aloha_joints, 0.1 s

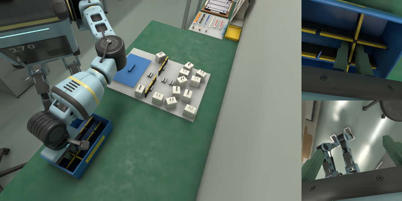R joints 153 75 -76 141 -51 109 -91, 280 -299 258, 0 0 -100, -26 -97 0, 110. L joints 121 7 -94 65 -90 85 97, 600 17 35, 0 0 -100, 63 -77 0, 14. Torso joints 312. Base. Camera 908 152 682, -51 29 -81, 43 90 5
[2.112, 0.116, -1.647, 1.127, -1.567, 1.482, 1.696, 0.13, 2.666, 1.305, -1.331, 2.456, -0.889, 1.898, -1.595, 1.00, 0.312, 0.000, 0.000, 0.000]

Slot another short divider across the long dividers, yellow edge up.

[2.162, 0.122, -1.619, 1.138, -1.537, 1.532, 1.700, 0.13, 2.666, 1.305, -1.331, 2.456, -0.889, 1.897, -1.595, 1.00, 0.312, 0.000, 0.000, 0.000]
